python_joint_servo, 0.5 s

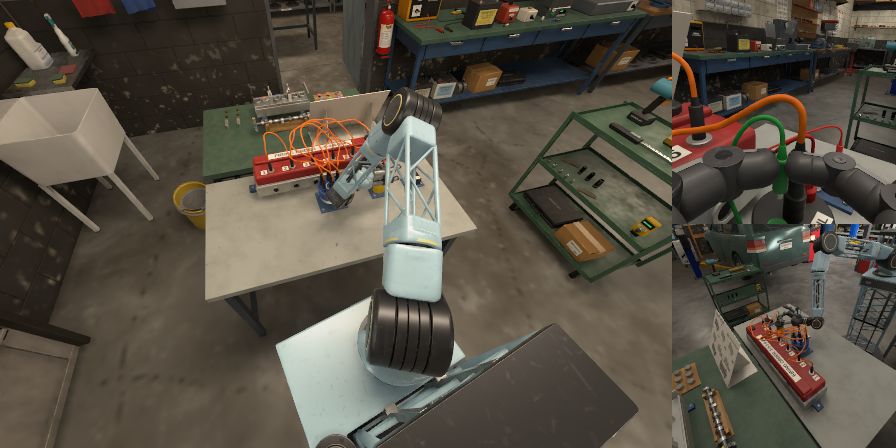R joints 36 71 25 103 38 -98 66, 741 -419 181, 36 -93 -3, -93 -36 0, 2, tips 0 -15 156, 30 94 176, 0 10 159, -30 101 174. Torso joints 637. Base. Camera 6 170 979, 53 -27 -81, -45 -89 0
arm.servo_j([0.635, 1.241, 0.443, 1.792, 0.668, -1.703, 1.157])
arm.gripper.move(0.002)
arm.move_thumb(0.000, -0.015, 0.156)
arm.move_index(0.030, 0.094, 0.176)
arm.move_middle(0.000, 0.010, 0.159)
arm.move_ring(-0.030, 0.101, 0.174)
torso.move(0.637)
base.move(0.000, 0.000, 0.000)

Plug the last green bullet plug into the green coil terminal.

arm.servo_j([0.630, 1.261, 0.436, 1.781, 0.660, -1.704, 1.167])
arm.gripper.move(0.000)
arm.move_thumb(0.000, 0.003, 0.146)
arm.move_index(0.030, 0.095, 0.176)
arm.move_middle(0.000, -0.020, 0.137)
arm.move_ring(-0.030, 0.100, 0.174)
